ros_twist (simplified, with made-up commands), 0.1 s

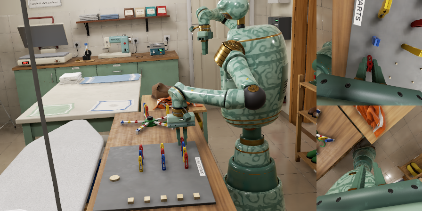R 298 -159 328, 0 0 -100, 0 -100 0, 21. L 181 513 48, -1 0 -100, 89 46 -1, 12. Base. Camera -371 1798 598, 44 -86 -27, -90 -44 -7

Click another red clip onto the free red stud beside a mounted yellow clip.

right_twist: {linear: {x: 0.000, y: 0.000, z: 0.000}, angular: {x: 0.00, y: 0.00, z: 0.00}}
right_gripper: {position: 0.021}
left_twist: {linear: {x: 0.001, y: 0.000, z: 0.024}, angular: {x: 0.00, y: 0.00, z: 0.00}}
left_gripper: {position: 0.000}
cmd_vel: {linear: {x: 0.000, y: 0.000}, angular: {z: 0.00}}
